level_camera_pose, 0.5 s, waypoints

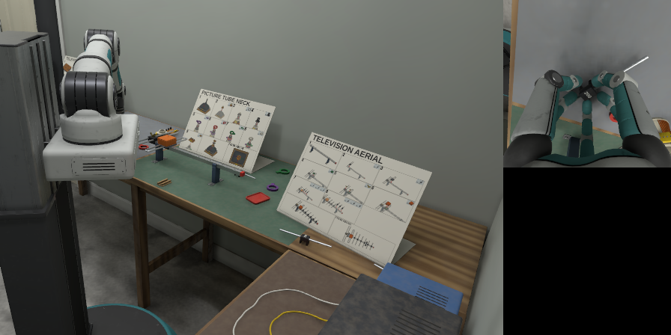R -546 647 1623, 0 100 0, 88 0 48, 36, tips 0 -26 147, 25 -8 146, 15 21 146, -15 21 146, -25 -8 146. Base. Camera 676, 3 40 92, 100 -7 0
R363662656500600500588500548036t500500500i500500500m500500500r500500500l500500500 B500500500

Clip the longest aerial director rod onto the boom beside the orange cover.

R363662656500600500588500548024t500508500i494502500m496495500r503496500l506502500
